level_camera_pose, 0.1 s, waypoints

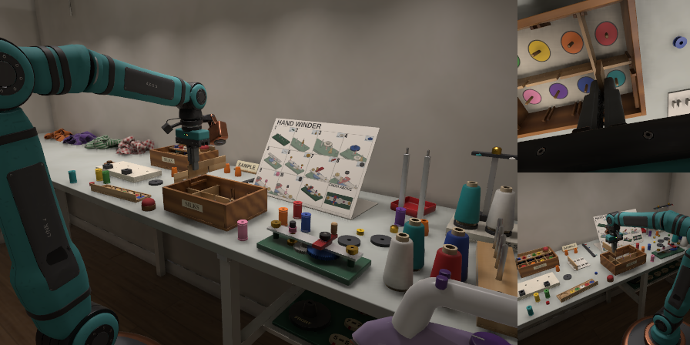R -214 279 1099, 0 100 1, -79 -1 61, 4. Base. Camera 1220, 0 26 96, 100 1 0
R447570525500600501421499561004 B500500500

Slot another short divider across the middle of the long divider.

R451570514501600501421500561000
